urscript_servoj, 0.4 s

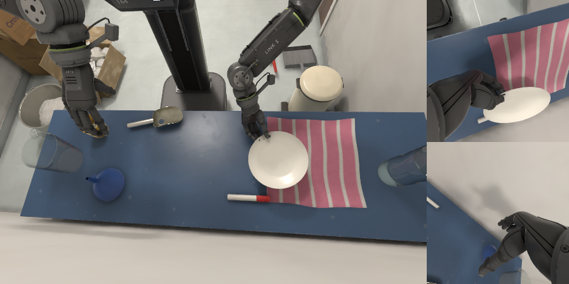R joints 128 13 -112 93 -90 68 -100, 544 21 337, 0 0 -100, 100 0 0, 81, tips 13 -10 103, 18 89 104, 3 90 105, -11 90 102, -24 88 86. L joints 94 71 -125 120 26 -64 -78, 504 396 97, 87 47 -18, 17 7 98, 0, tips 14 -40 103, 23 -48 104, 5 -54 104, -10 -54 101, -23 -49 91. Torso joints 718. Camera 751 306 750, -32 -11 -94, -5 99 -9
servoj([2.2312, 0.2323, -1.9554, 1.6285, -1.5792, 1.1896, -1.7459]) # right
rq_move(0) # right
set_thumb([0.013, -0.010, 0.103]) # right
set_index([0.018, 0.089, 0.104]) # right
set_middle([0.003, 0.090, 0.105]) # right
set_ring([-0.011, 0.090, 0.102]) # right
set_little([-0.024, 0.088, 0.086]) # right
servoj([1.6378, 1.2363, -2.1851, 2.0875, 0.4608, -1.1251, -1.3542]) # left
rq_move(255) # left
set_thumb([0.014, -0.040, 0.103]) # left
set_index([0.023, -0.048, 0.104]) # left
set_middle([0.005, -0.054, 0.104]) # left
set_ring([-0.010, -0.054, 0.101]) # left
set_little([-0.023, -0.049, 0.091]) # left
set_torso([0.718])

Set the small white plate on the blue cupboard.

servoj([2.2308, 0.2335, -1.9563, 1.6300, -1.5802, 1.1888, -1.7453]) # right
servoj([1.6098, 1.3162, -2.1611, 1.8712, 0.5242, -1.0697, -1.3390]) # left
set_thumb([0.018, -0.070, 0.082]) # left
set_index([0.016, -0.031, 0.096]) # left
set_middle([0.004, -0.047, 0.101]) # left
set_ring([-0.010, -0.052, 0.101]) # left
